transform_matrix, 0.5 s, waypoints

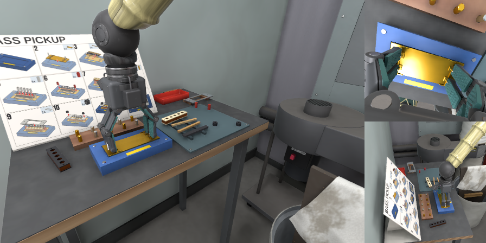R 798 -305 35, -1 0 -100, -25 -97 0, 91. Camera 455 -71 274, 55 -71 -44, -79 -62 1
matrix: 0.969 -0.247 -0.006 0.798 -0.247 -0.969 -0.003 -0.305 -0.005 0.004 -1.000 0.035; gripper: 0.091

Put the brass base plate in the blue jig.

matrix: 0.969 -0.249 -0.004 0.797 -0.249 -0.969 -0.008 -0.305 -0.002 0.009 -1.000 0.032; gripper: 0.083
